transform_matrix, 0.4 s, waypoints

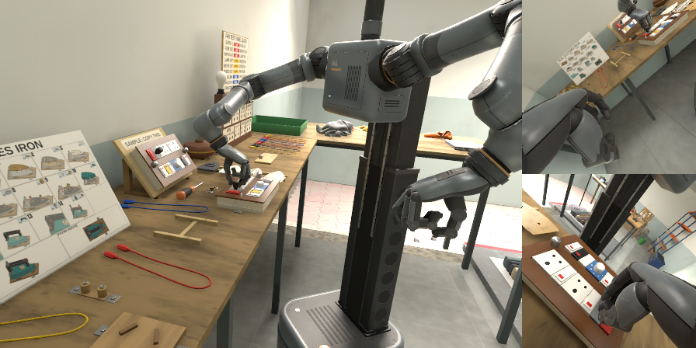R 468 -75 79, 0 0 -100, -90 44 0, 15, tips 16 27 124, 24 58 125, 6 60 125, -13 40 66. L 348 608 201, 0 -1 -100, -77 64 -1, 11, tips 17 -27 108, 26 -66 109, 6 -44 75, -13 -40 67. Base. Camera 817 999 463, -36 -88 -30, -93 36 6
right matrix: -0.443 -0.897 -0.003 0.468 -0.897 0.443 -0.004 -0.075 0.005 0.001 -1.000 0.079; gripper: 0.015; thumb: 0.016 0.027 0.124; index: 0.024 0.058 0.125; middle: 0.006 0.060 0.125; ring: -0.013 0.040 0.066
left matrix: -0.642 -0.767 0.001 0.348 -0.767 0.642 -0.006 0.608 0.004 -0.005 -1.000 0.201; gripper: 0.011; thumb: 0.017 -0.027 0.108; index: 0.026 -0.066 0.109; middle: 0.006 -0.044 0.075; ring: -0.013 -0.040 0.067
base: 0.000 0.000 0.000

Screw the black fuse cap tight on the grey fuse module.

right matrix: -0.941 -0.338 -0.007 0.468 -0.338 0.941 -0.005 -0.074 0.008 -0.003 -1.000 0.078; gripper: 0.000; thumb: 0.018 0.045 0.119; index: 0.023 0.051 0.122; middle: 0.006 0.050 0.121; ring: -0.013 0.040 0.061
left matrix: -0.642 -0.767 0.002 0.348 -0.767 0.642 -0.005 0.608 0.003 -0.005 -1.000 0.201
